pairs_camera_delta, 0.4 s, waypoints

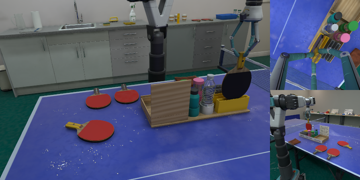R 482 -157 888, 4 90 44, -19 -42 88, 22, tips 0 -9 195, 20 6 198, -20 7 198. Base. Camera 576, -4 -90 -44

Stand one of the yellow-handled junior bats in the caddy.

position x=+0 y=+14 z=+10 rotation rx=-0.7 ry=+0.1 rz=-0.1 grip=-15 thumb thumb_x=+0 thumb_y=+3 thumb_z=-1 index index_x=-34 index_y=-6 index_z=-13 middle middle_x=+35 middle_y=-6 middle_z=-13 | base forward=+0 left=+0 turn_left=+0.0
